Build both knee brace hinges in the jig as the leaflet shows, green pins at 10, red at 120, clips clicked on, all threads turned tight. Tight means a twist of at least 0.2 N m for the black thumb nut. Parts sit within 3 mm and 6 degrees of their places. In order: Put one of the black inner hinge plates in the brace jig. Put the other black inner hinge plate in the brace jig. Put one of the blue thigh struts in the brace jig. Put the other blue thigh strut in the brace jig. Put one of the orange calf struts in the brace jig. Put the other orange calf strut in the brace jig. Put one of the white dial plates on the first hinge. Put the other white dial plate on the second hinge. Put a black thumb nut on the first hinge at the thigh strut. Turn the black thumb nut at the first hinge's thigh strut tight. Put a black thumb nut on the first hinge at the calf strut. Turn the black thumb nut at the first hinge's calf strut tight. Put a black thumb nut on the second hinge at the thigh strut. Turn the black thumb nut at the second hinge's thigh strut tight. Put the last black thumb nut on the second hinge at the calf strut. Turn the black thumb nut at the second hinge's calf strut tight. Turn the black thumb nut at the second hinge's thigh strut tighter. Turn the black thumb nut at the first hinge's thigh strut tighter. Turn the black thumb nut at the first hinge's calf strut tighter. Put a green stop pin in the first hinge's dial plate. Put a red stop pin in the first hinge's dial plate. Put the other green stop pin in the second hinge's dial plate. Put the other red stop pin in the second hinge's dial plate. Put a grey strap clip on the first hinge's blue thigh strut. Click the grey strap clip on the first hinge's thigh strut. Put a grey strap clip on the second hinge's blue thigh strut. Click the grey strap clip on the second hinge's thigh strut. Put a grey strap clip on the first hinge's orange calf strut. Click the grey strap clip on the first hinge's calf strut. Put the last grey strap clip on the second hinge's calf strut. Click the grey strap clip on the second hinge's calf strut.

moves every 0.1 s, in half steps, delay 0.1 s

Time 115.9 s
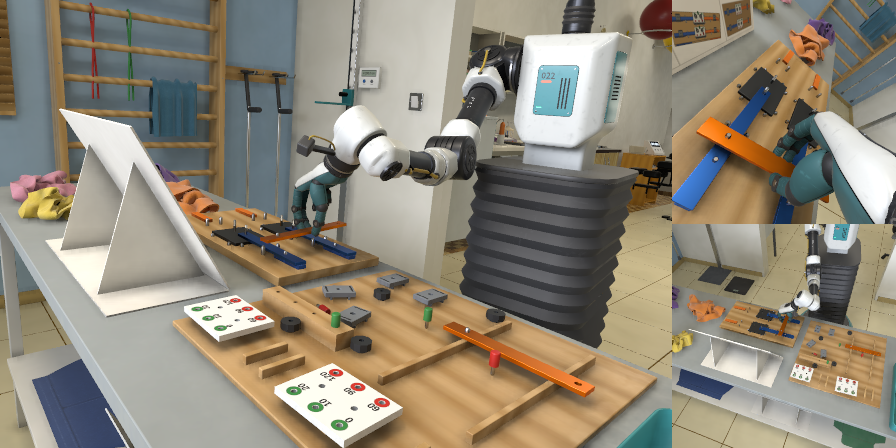C514 R492562486500600501436499577019t515529624i524562626m506563625r490543556l478542551e565525521

hold
hold
R504496501
hold
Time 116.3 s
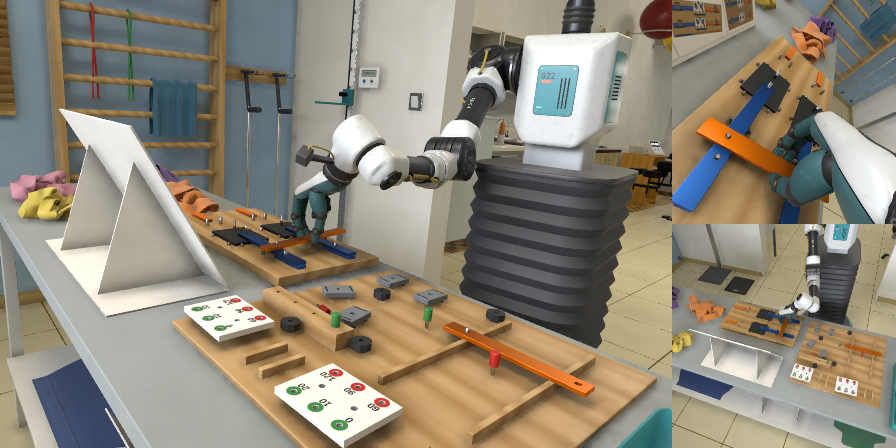C514 R491565486500600501436499577019t515529624i524562626m506563625r490543556l478542551e566526522

Rt504520494
R502498500497502505500
R502502500494504511500
R502508502494504513500
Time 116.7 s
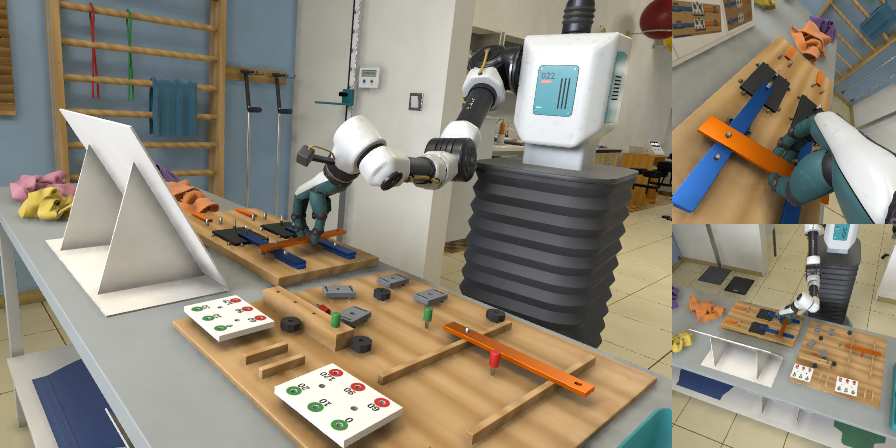C514 R491565486497600499437499578019t516529624i524562626m506562625r490543556l478542551e567527522

R502510502
R502508502
R502506500
hold
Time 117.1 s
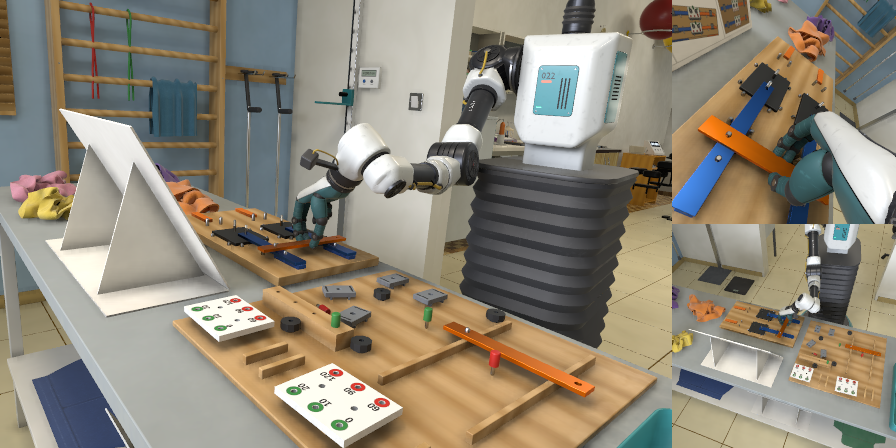C514 R491568486493600498438498578019t516529624i524562626m506562625r490543556l478542551e568529523

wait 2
R504498501t501510497i499494498m500496499
Rt499500500i500499500m500499500
Rt500498500i500502500m500502500
Rt500496500i500504500m500504500
Rt500494500i500509500m500507500r500499502l500499501
Rm500506500r501496503l501497503
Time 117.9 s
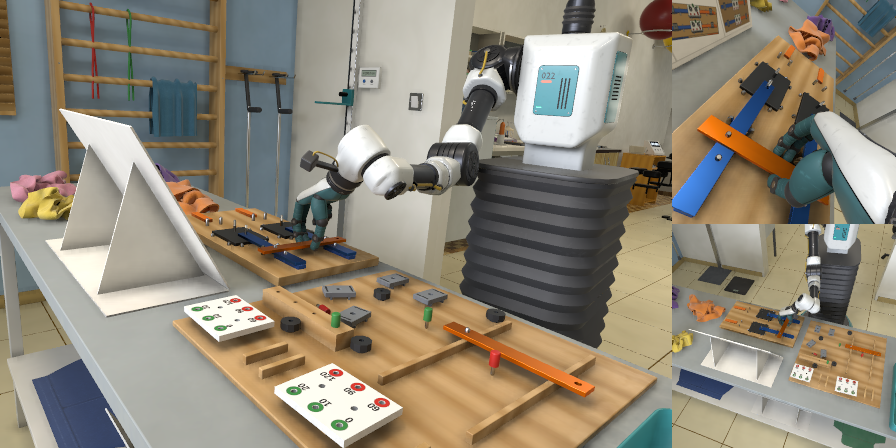C514 R491568486493600498438498578024t516526624i524564626m506565625r490543556l478542551e568529523

R502496500t500499500i500504499r500499505l501498505
Rr500499503
R502492500t499501500r500501505l500500502
R502488500l500500503
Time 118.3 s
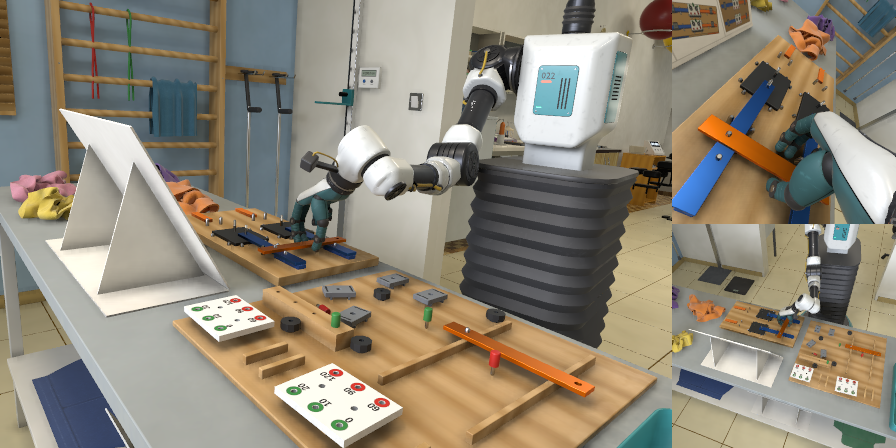C514 R491568486493600498438498578034t516522624i524571625m506570625r490541560l479539555e568529523

R502476500502500498500r500501503
R500462500502500489500r500500502l500500503
R500462500504478487500t500499500i500501500m500501500
R500476500503436493500r500499501l501500501
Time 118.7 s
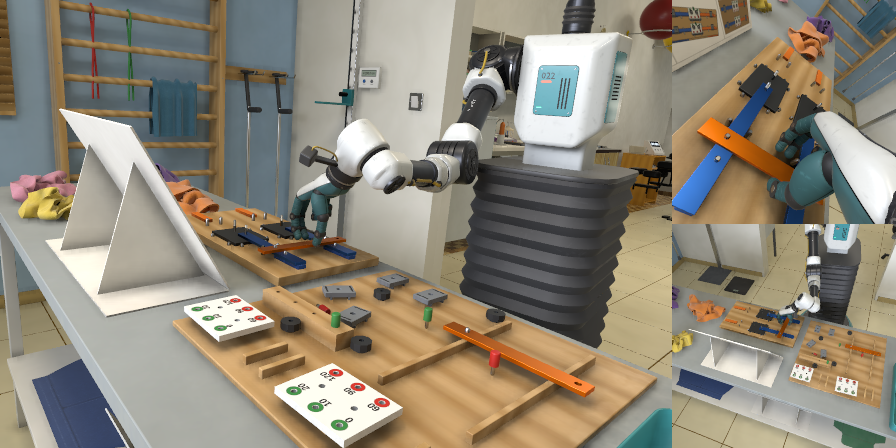C514 R491565486496600498438499578034t515522624i524571625m506571625r490541564l478539558e567527522

R504494501502402498500r500499501
R504496501500388502500
R502496502500384502500
R500496502500384502500
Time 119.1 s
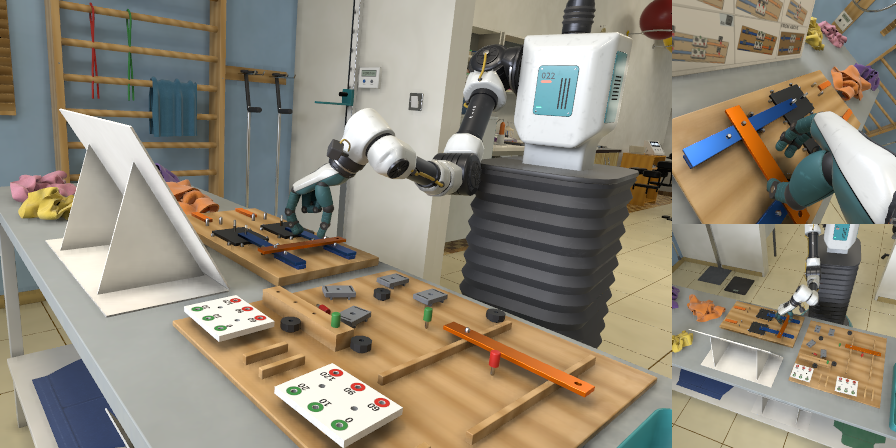C514 R491562486501600499406501534035t515522624i524572625m506571625r490540566l479539559e572536530

R500496502500388500500
R502496500500386500500
R502498500500386500500
R502498500498386500500
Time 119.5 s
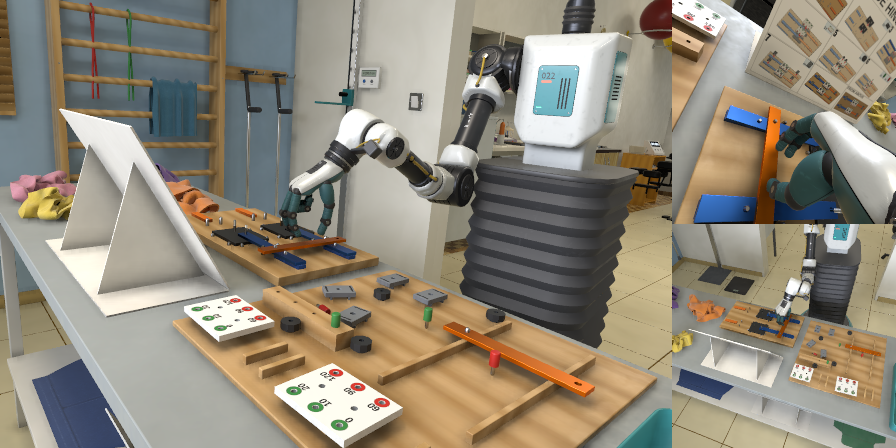C514 R491562486501600500410501457035t515521624i524572625m506571625r490540566l479539559e570544543

R502496500498386498500
R504496499500386498500
R502496500500386498500
R502496502500388498500
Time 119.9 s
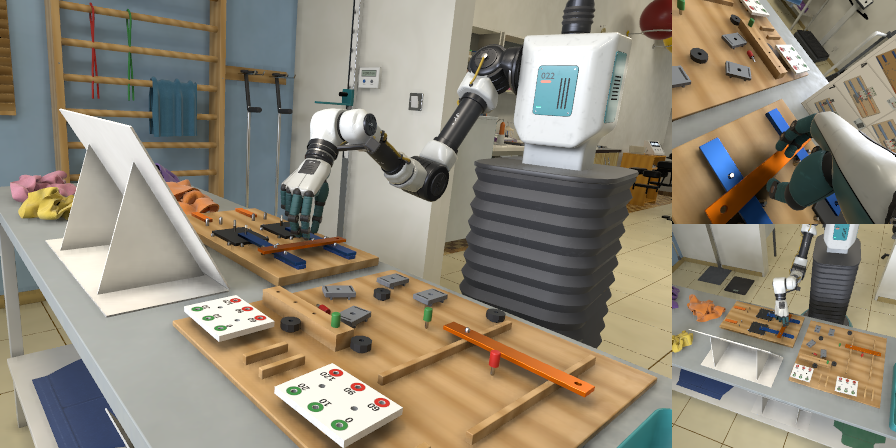C514 R491562486500600501467501406035t515521624i524572625m506571625r490540566l479539559e557541554

R502494502498390498500
R502494502500392498500
R502492500500410498500
R504486497500448498500
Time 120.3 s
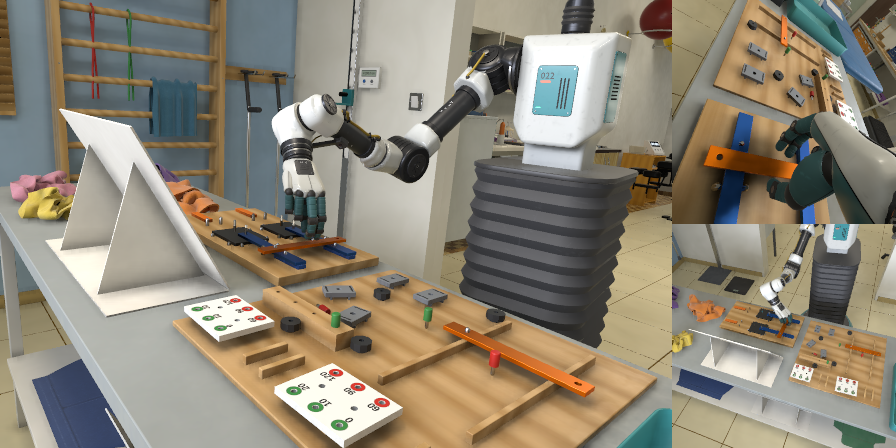C514 R491562486499600501541501409035t515521624i524572625m506571625r490540566l479539559e543529549

R506480499500480498500
R504478501
R502480500
hold
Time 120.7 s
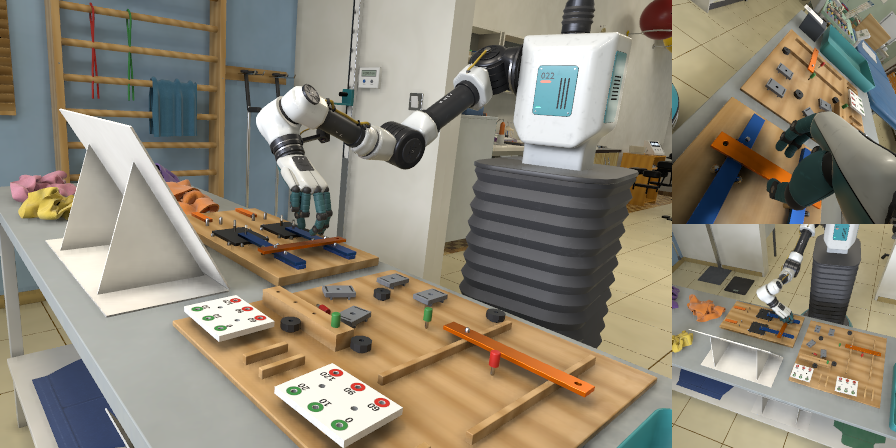C514 R491559486501600500561500421035t515521624i524572625m506571625r490540566l479539559e540522544

hold
hold
hold
R505510503500500502500
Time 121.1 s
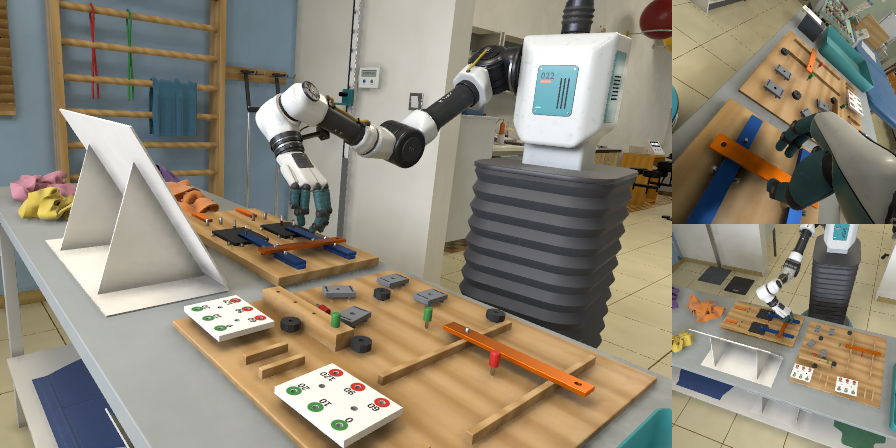C514 R491559485501600500561500421035t515521624i524572625m506571625r490540566l479539559e540521544

R505524505498500502500
R505534503
R502532502
R502526500
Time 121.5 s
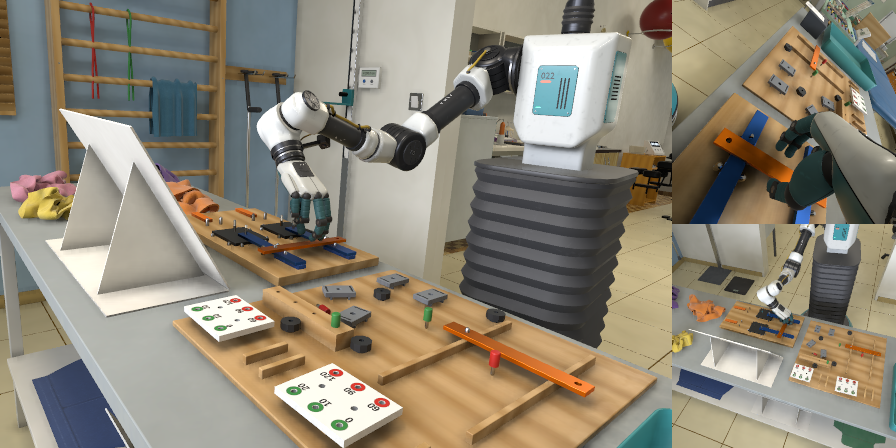C514 R491564486500600500561500421035t515521624i524572625m506571625r490540566l479539559e541523545

R502518500
R504508499
hold
hold
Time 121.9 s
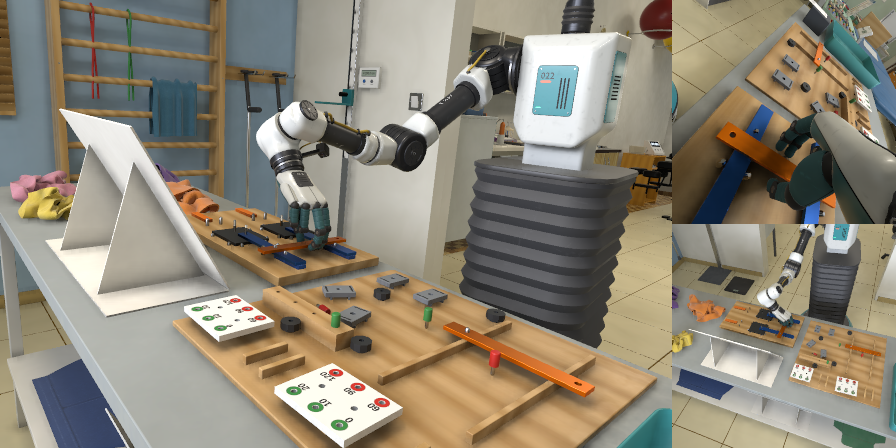C514 R491568486500600500561500421035t515521624i524572625m506571625r490540566l479539559e541523544

R502496502t500505500i500496500m500496500
hold
Rt500505500i500496500m500496500
Rt500504500i500496500m500496500
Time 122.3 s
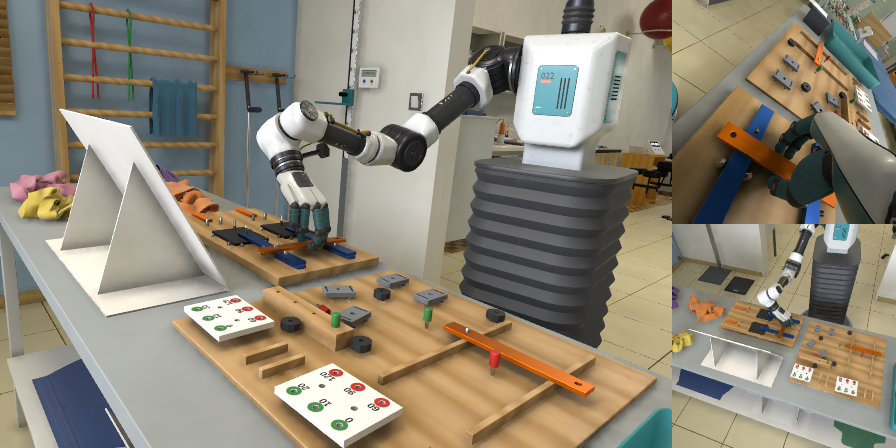C514 R491568486500600500561500421028t515526624i524569625m506568625r490540566l479539559e541524544

Rt500504500i500496500m500496500
Rt500504500i500496500m500496500
Rt500499500i500496500m500501500
Rt500504499i499499500m500498499
Rt501512497i499496499m500495498r500500498l500500498
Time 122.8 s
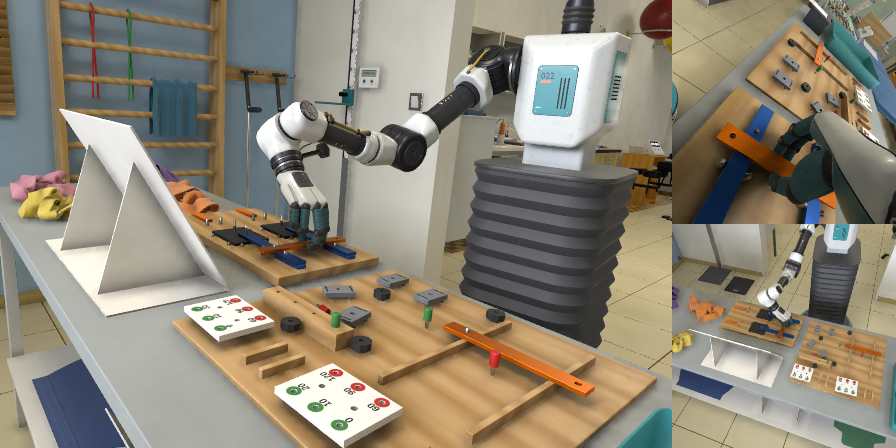C514 R491568486500600500561500421022t515527625i524564625m506565625r490540566l479539559e541524544

Rt502520494i499493498m499491497r500500497
Rt502520494i499492497r500500497l501500497
Ri499490497m499490497r500500497
Rt502519494r500500497l501500498
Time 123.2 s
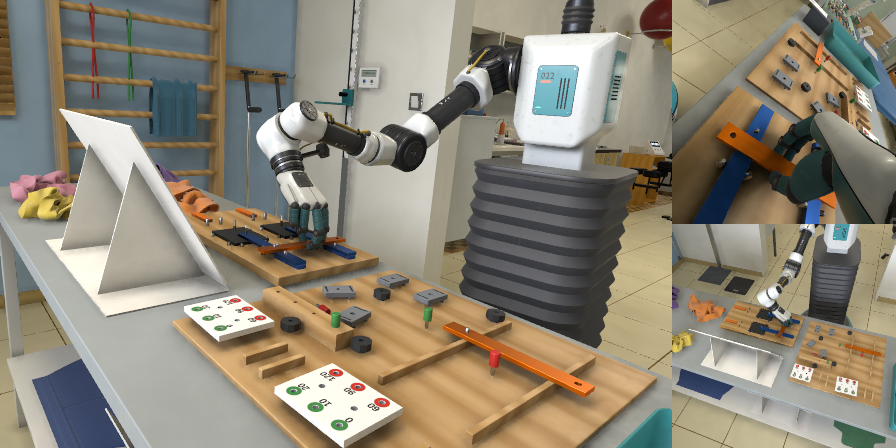C514 R491568486500600500561500421019t515530624i524564625m506565625r490540563l479539557e541524544

R504490499r500500497l500500498
R502480500r500500497l500500498
R502458500
R502440502i498491497m500490496r500501497l500501498
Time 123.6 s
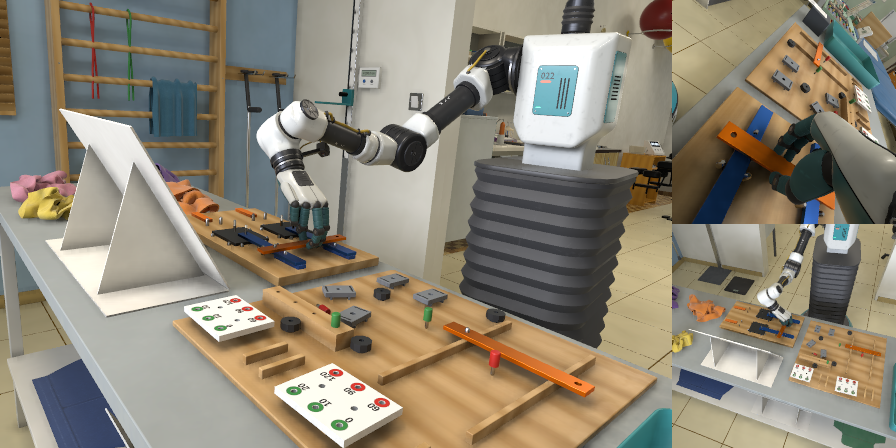C514 R491567486500600500561500421019t515530624i524564625m506564625r490540560l479539554e541523544

R504452501
R504476501
Rr499501499l500501499
hold
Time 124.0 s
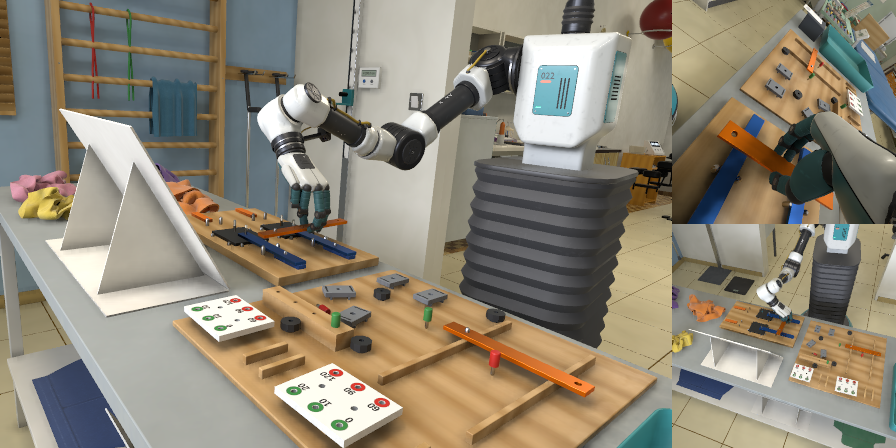C514 R491559486500600500561500421019t515530624i523564625m506564625r490541557l479540552e540523545

R502496500
R497490505500504500500r500502499l500501499
R486478511500512500500
R473476521500524500500
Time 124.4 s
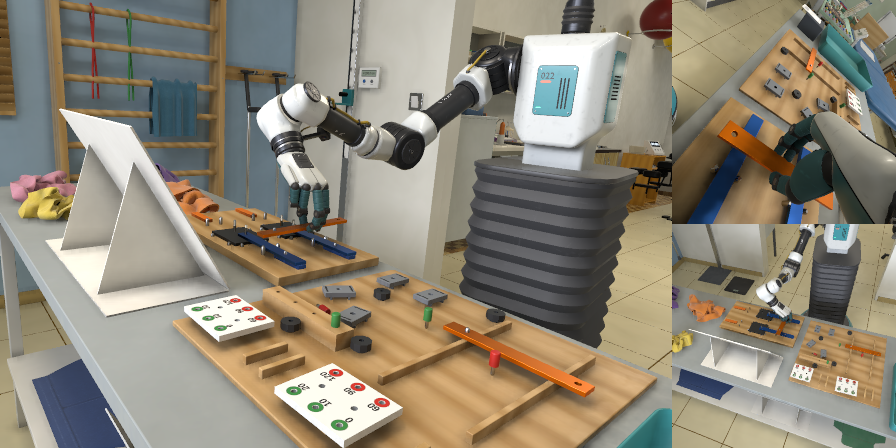C514 R491559486500600500559500420019t515530624i523564625m506564625r490543556l478542551e540522545

R463482529500534500500
R455494535500540500500
R452496535500542502500
R452496535500542502500
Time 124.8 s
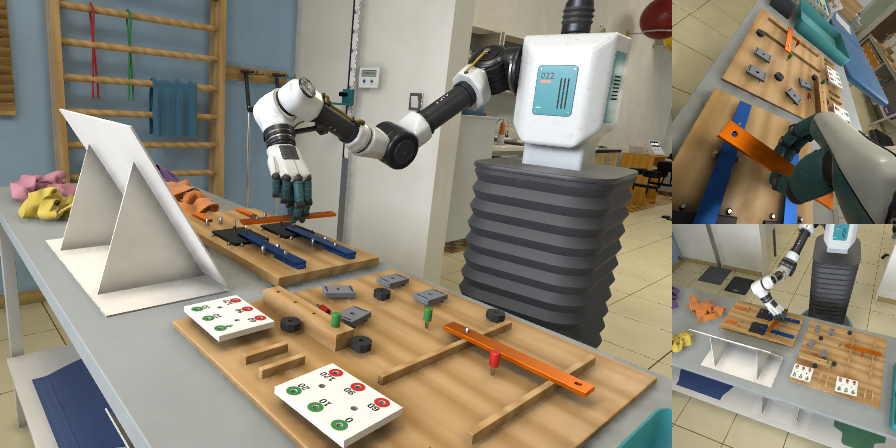C514 R481556493500600500536500407019t515530624i523564625m506564625r490543556l478542551e537523553

R452494535500542502500
R452496535500542500500
R453496533500542500500
R454498535500542500500
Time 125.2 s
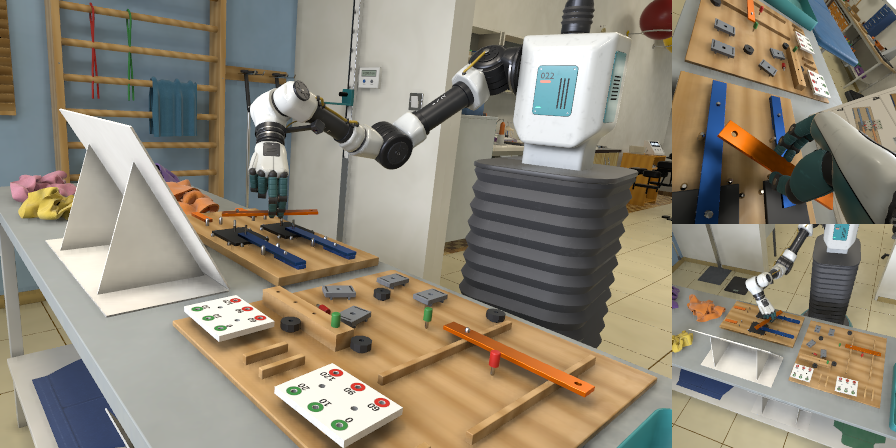C514 R472556499500600500511500401019t515530624i523564625m506564625r490543556l478542551e535524558

R454496535500542502500
R452496535500542502500
R452494535500542502500
R452496535500542500500t501519494
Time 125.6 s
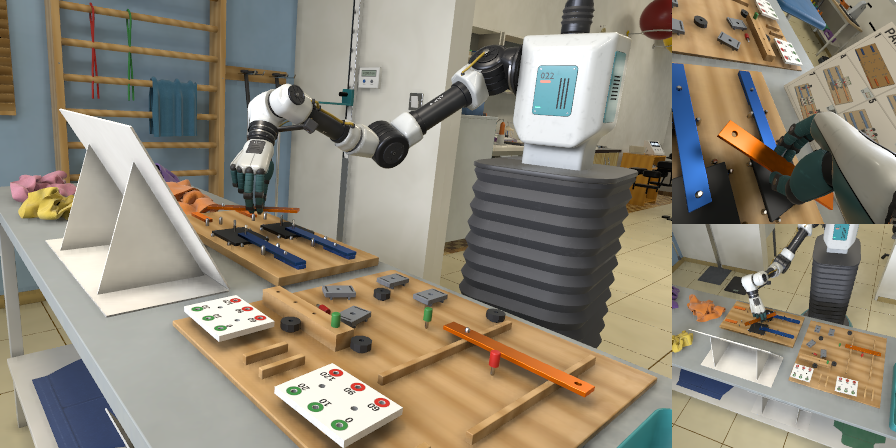C514 R462556506500600500482500402019t515530624i523564625m506564625r490543556l478542551e534524564

R454496535500542500500
R452496535500544502500
R452496535500544502500
R452496535500542502500
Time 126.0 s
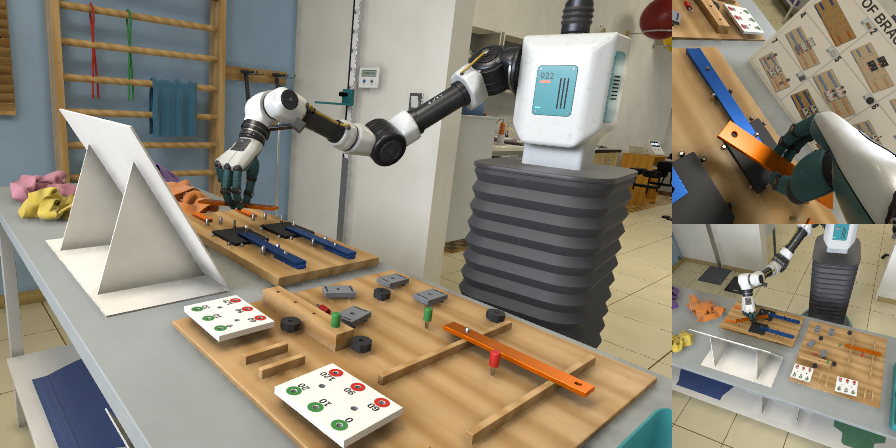C514 R452556513500600500454500411019t515530624i523564625m506564625r490543556l478542551e533523567

R452494535500542500500
R455494533500540500500
R459494530500536502500
R471504521500528502500
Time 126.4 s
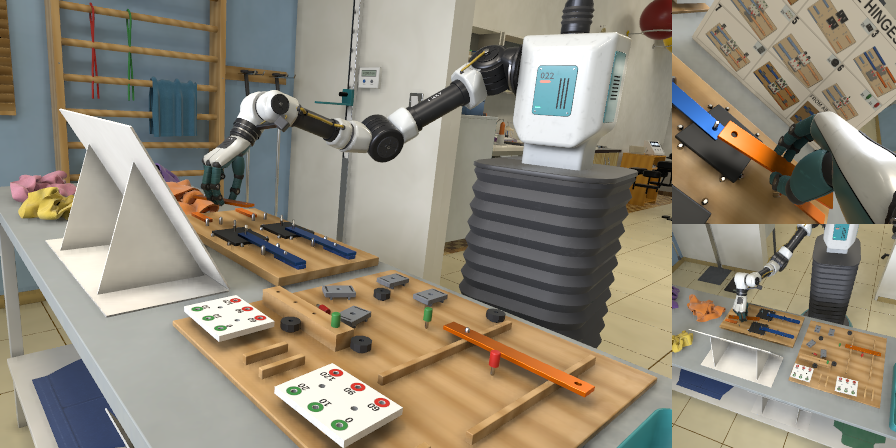C514 R441556521501600500429501430019t514530624i523564625m506564625r490543556l478542551e531520566

R486522513500516502500
R499526504
R502516502
hold
